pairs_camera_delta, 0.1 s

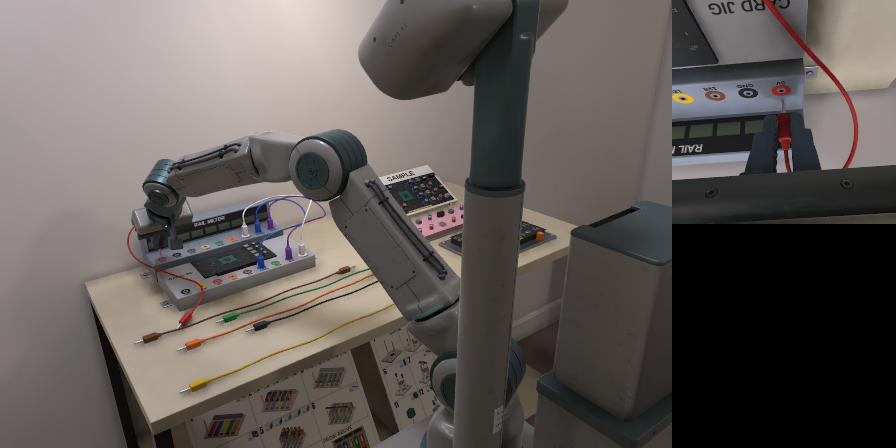R -385 39 1190, -32 51 80, -83 25 -49, 11. Base. Camera 570, -5 -92 -39

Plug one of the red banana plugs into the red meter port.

position x=+0 y=+7 z=+5 grip=-11
